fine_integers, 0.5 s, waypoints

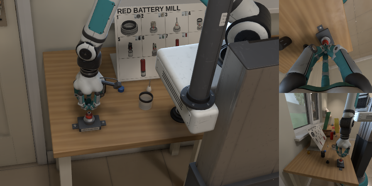R 298 386 107, 0 0 -100, -9 100 0, 7, tips 0 -11 147, 11 -3 147, 7 10 147, -7 9 147, -11 -3 147. Base. Camera -730 631 1149, 68 -28 -68, -32 -95 8
29842,38605,10702,-1420,31341,51,729,0,-1131,14670,1125,-331,14713,686,976,14675,-700,936,14728,-1094,-319,14666,0,0,0

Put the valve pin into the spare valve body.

29897,38613,9753,-1414,31340,53,0,0,-388,14305,18,21,14073,147,149,14136,-43,10,14098,-141,-72,14100,-25,-15,0
